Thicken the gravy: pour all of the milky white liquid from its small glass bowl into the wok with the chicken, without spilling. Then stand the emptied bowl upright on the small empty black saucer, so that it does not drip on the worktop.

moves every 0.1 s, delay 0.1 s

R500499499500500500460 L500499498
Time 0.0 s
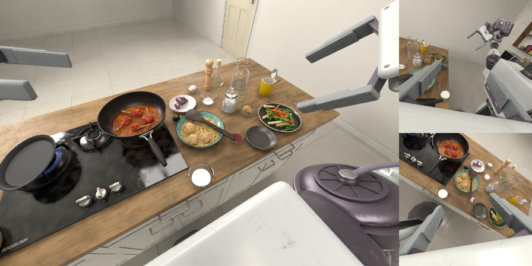C551 R551541315458577549532463587104e629522265 L448530304596518520522486403104e368556237

R497500501500500500460
R493501504499499501460e498495503
R485505511496496502460e497493507 L500500499
R477511519494494502460e494487512
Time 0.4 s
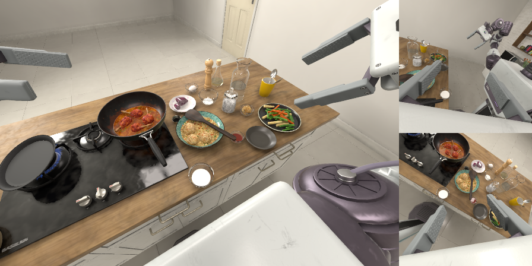C551 R549542317457577547532464588087e629522266 L448530303596518520522486404104e368556237

R475521527492493503460e494492526
R477532531491492504500
R483541531490492504500
R490547529490493503500
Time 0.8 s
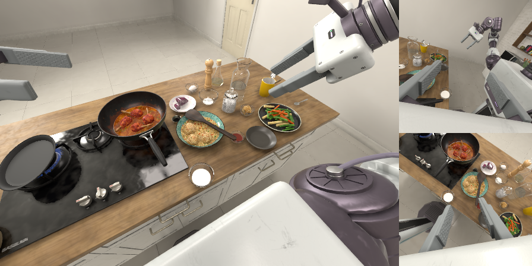C551 R540552329450580533523476594051e627519276 L448530304596518520522486404104e368556237

R495551524491495503500
R496554519492497503500e499533531
R496555515492499502500e499523519
R496557511492501501500e499517514
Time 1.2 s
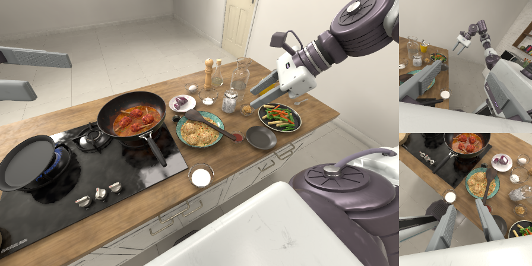C551 R537573338445582518518490598043e626532292 L448530303596519520522486404104e367556236

R493558507492502502500
R491557504492503502500
R487557499492504502500
R483557495492506502500
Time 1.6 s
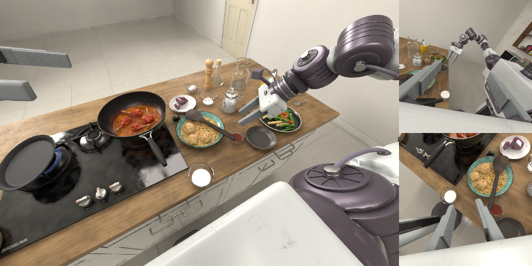C551 R534597342443582509520503598043e625538298 L448530303596518520522486404104e368556237

R478554491492507502500
R474551487493507502500
R469547483493507502500
R466546480494507502500
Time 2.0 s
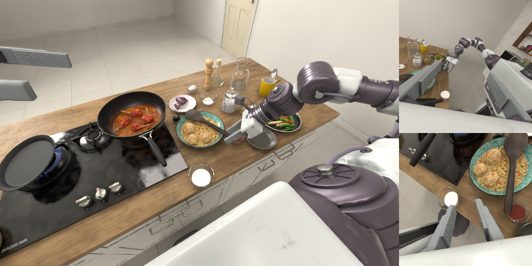C551 R525618338442581505529514595043e622549306 L448530303596519520522486404104e368556237

R467540482495506502500
R473533485496505502500
R482523490497504501500
R490515493498503501500
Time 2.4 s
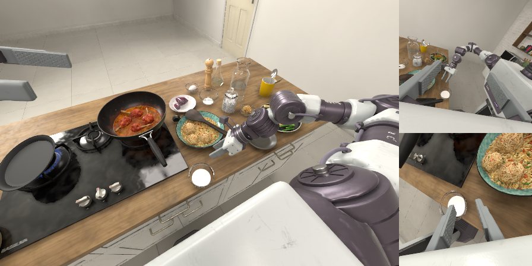C551 R512634332440580504536523591043e615566314 L448530303596518520522486404104e368556236

R495507496
R499503498
R500500499
hold
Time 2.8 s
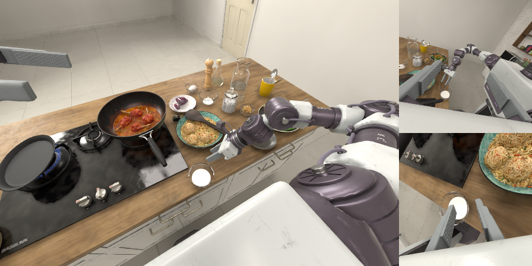C551 R510637331439579504537524590043e613570316 L448530303596518520522486404104e368556237

hold
hold
hold
R500499498
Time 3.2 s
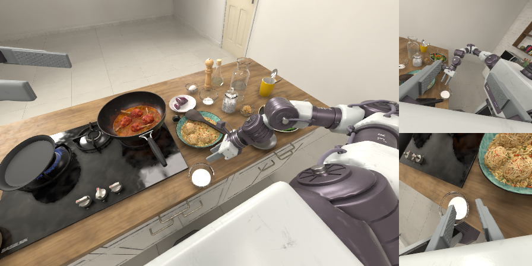C551 R510637331439579504537524590043e613570315 L448530303596518520522486404104e368556237

R500498498
hold
hold
hold
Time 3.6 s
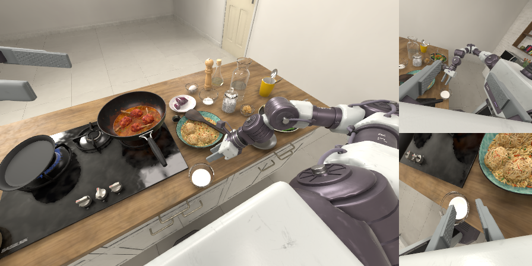C551 R510637331439579504537524590043e613570315 L448530303596518520522486404104e368556237

R498505498
R496512498
R494519497
R492524496
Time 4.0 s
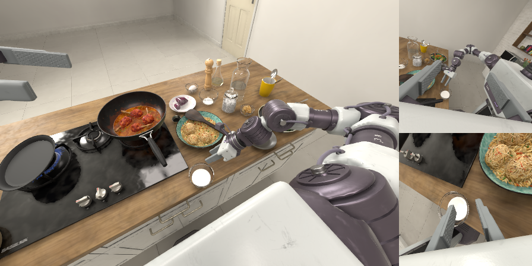C551 R509640331439579504537524590043e613572316 L448530303596518520522486404104e368556237

R491527495
R491527496
R492522497500501500500
R494517497
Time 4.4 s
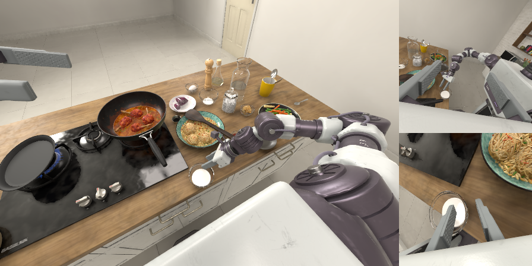C551 R506651329439579504537524590043e609581316 L448530303596518520522486404104e368556237

R496511498
R498507498
hold
hold
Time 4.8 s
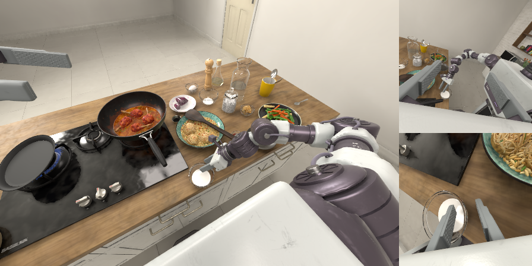C551 R504656329439579504538524589043e608585316 L448530303596518520522486404104e368556237

R500499499
hold
hold
R500499499500500500460
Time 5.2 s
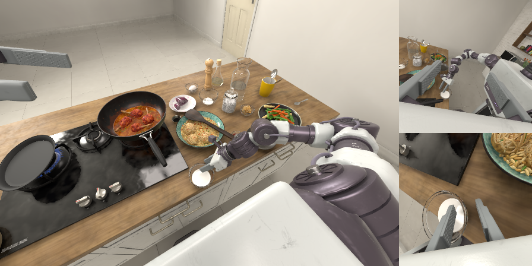C551 R504656329439579504538524589043e607585315 L448530303596518520522486404104e368556237

R500499499500500500460
R500500499500500500460
hold
hold
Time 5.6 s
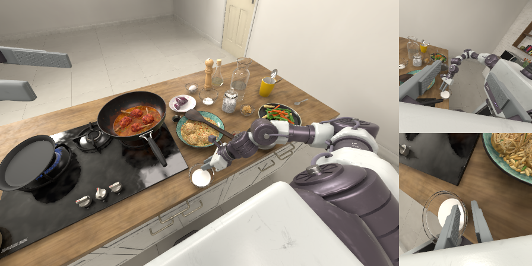C551 R504656329439579504538524589020e607585316 L448530303596518520522486404104e368556237

hold
hold
hold
hold
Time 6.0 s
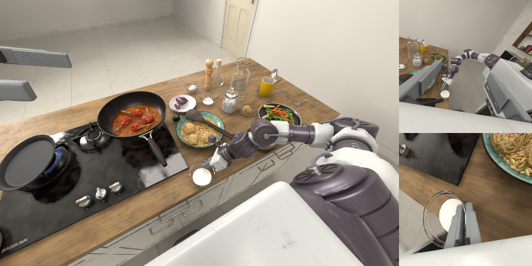C551 R504656329439579504538524589006e607586315 L448530303596518520522486404104e368556237

hold
hold
hold
R500495499
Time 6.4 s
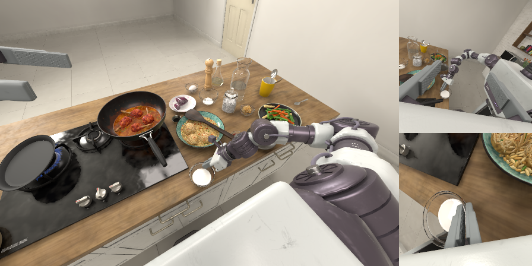C551 R504656329439579504538524589006e607586315 L448530303596518520522486404104e368556237

R500491500
R498484503
R497479507
R494473516500501500500
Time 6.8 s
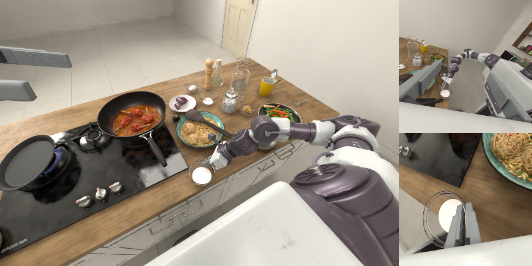C551 R503652330439579504538524589005e607584316 L448530303596518520522486404104e368556237

R491471525500503500500
R487470536500506500500
R485470544500508500500
R485473549500510500500
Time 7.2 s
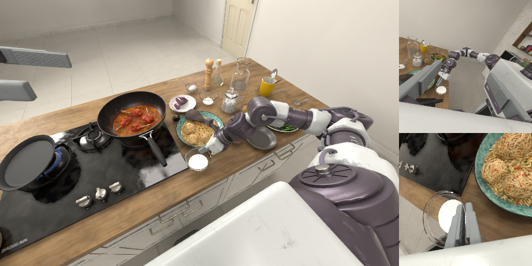C551 R499641342440579508543524587006e603582322 L448530303596518520522486404104e368556237

R484474552500511500500
R485475553500511500500
R485476553500511500500
R484477552500512500500
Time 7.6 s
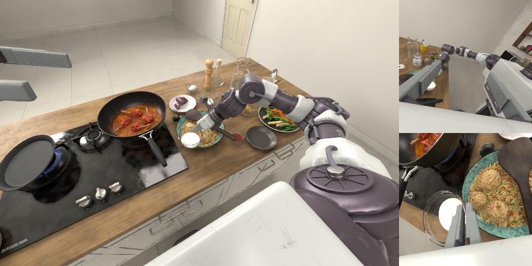C551 R493631363442580516555524580006e592581330 L448530303596518520522486404104e368556236

R483478551501512500500
R482477552501512500500
R481478551501512500500
R478477549500512501500e460479520
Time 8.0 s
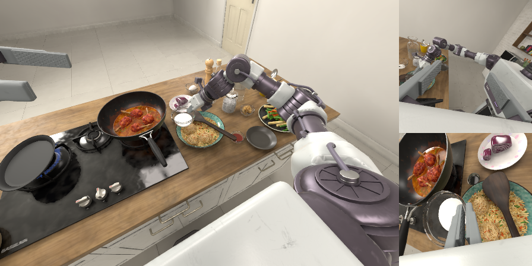C551 R486622385445580525567524570005e579578339 L448530303596518520522486404104e368556236

R474477546500511500500e457474519
R468477542501511500500e451475517
R460480535501510500500
R453485524501508500500
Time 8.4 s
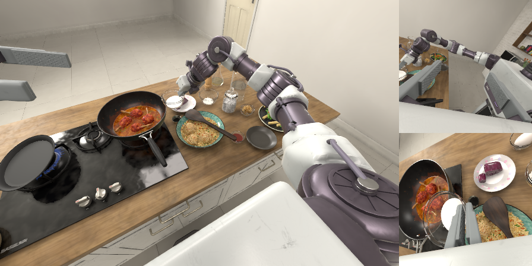C551 R474613403450580533577524559005e562569346 L448530303596518520522486404104e368556236

R448488514501506500500
R451494503501504500500
R457498497501503501500
R466501494
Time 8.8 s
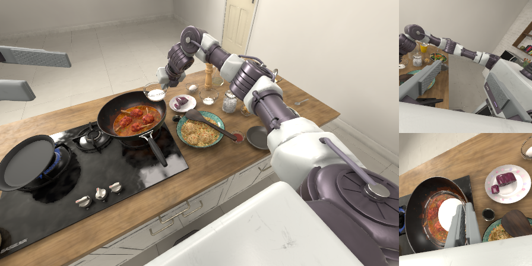C551 R455610408453580537581524553005e540562348 L448530303596518520522486404104e369556236

R474501494
R483501495
R490500496
hold
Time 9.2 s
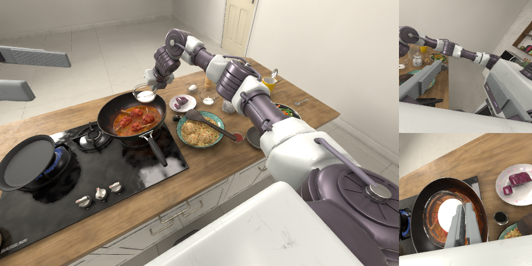C551 R444611407453580538582524552005e529562347 L448530303596518520522486404104e368556236

R500499498
hold
hold
hold
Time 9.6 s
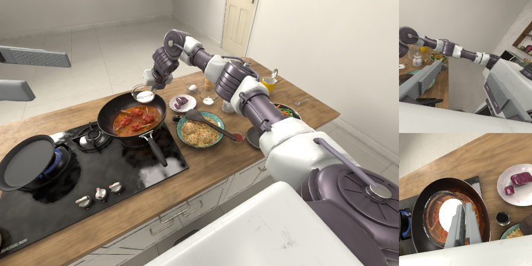C551 R443611407452579538582524552005e528562347 L448530303596518520522486404104e368556236

hold
R503499498
hold
hold
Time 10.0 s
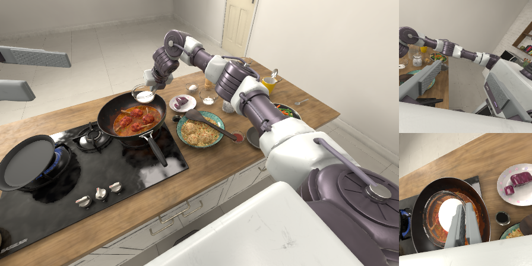C551 R444611407453579538582524552005e529562347 L448530303596518520522486404104e368556236

R501498498
hold
hold
R501497499501500499500
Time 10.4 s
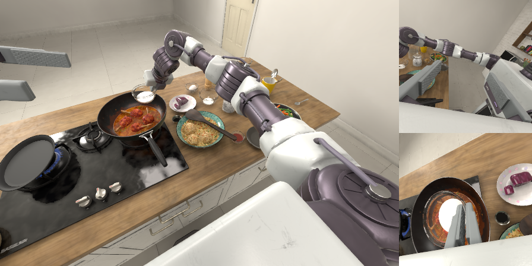C551 R444611406453579538582524552005e529562347 L448530303596518520522486404104e368556236

R502495499503499497500
R501493500505497493500
R501492501508496490500
R499490500510495488500
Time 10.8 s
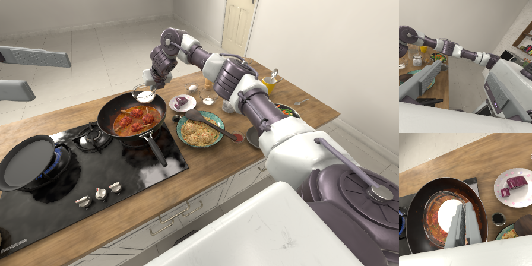C551 R444609407457581541582515556005e527560347 L448530303596518520522486404104e368556236

R499491498512495486500
R498491497513495486500
R497492497513495486500
R497493497513495486500
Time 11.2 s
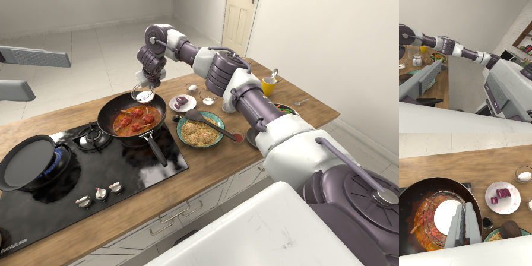C551 R443607407470580552578489562005e521555345 L448530303596518520522486404104e369556236

R497494496513495486500
R496494496513495487500
R496495496513495488500
R496495496512496489500
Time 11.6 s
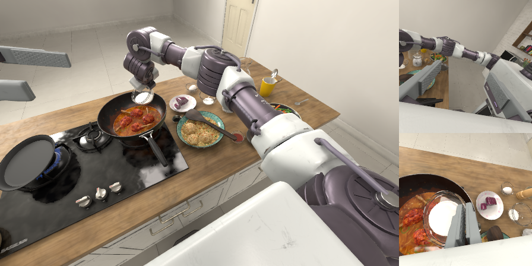C551 R441605406480574565569463563005e514552343 L448530303596518520522486404104e369556236

R496495496512496490500
R496494496511496491500
R496495496510497491500
R497494496510497492500
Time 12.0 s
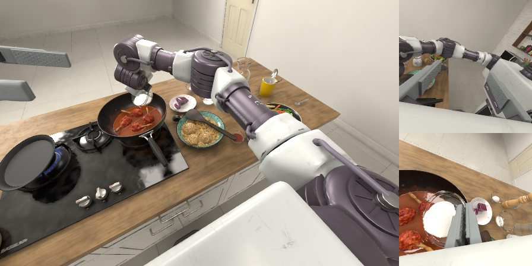C551 R438603405486564575558444559005e509552341 L448530303596518520522486404104e369556236

R497494495510497492500
R497494494510497492500
R496493494510498492500
R495492493510498492500
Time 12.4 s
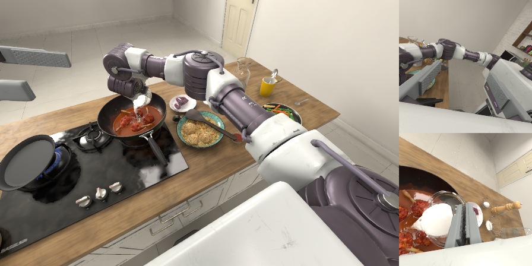C551 R436601404490554583548429552005e505552339 L448530303596518520522486404104e369556236

R496492493510497493500
R496492492511497493500
R497492493511498492500
R496492492511498492500
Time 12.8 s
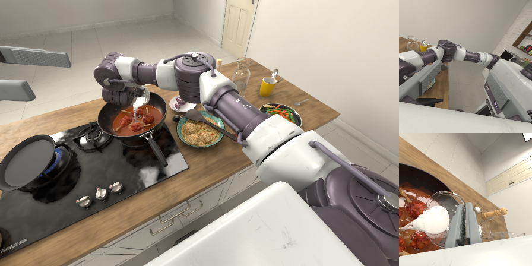C551 R434598402492542590538418542005e500552336 L448530303596518520522486404104e369556236

R496492492511498493500
R495493491511497493500
R496494491511498493500
R496494490511498493500
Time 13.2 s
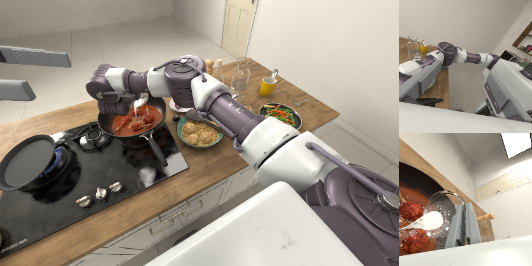C551 R431595399493528596528408529005e495553333 L448530303596518520522486404104e369556236

R496495490511498493500
R496495490512498493500e492511492
R496495490512498493500e495513495
R497496490512498493500e496513496
